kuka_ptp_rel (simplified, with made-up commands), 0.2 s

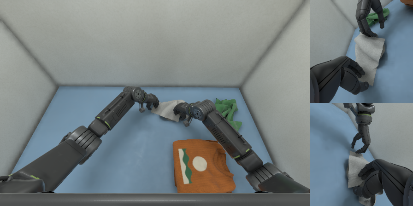R joints 14 27 -31 99 33 -59 -3, 492 -130 861, 0 0 -100, 82 57 0, 27, tips 13 20 104, 18 59 105, 3 59 106, -11 59 102, -23 61 92. L joints 36 8 -42 59 51 -53 -39, 565 12 832, 0 0 -100, -50 87 0, 19, tips 13 -24 104, 17 -55 105, 3 -56 105, -11 -56 102, -23 -58 92. Torso joints 838. Base. Head 0 54. Camera 127 -1 1498, 58 0 -82, 0 -100 0

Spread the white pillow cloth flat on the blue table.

R: GRIP(26.9)
L: PTP_REL {A1 -0.05, A2 -0.02, A3 -0.02, A4 -0.03, A5 -0.02, A6 0.08, A7 -0.02}
L: GRIP(19.9)
